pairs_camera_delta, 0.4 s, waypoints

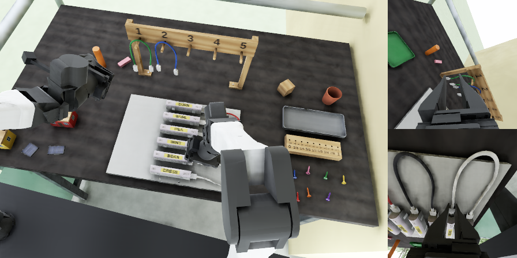R 44 105 803, -35 36 86, -16 89 -44, 14. L -301 -193 724, 13 -57 81, 48 -68 -55, 30. Camera 781, 3 -45 -89

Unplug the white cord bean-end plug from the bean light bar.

R: position x=+47 y=-1 z=-7 rotation rx=-0.3 ry=+10.3 rz=+1.9 grip=-10 | L: position x=+0 y=+0 z=+0
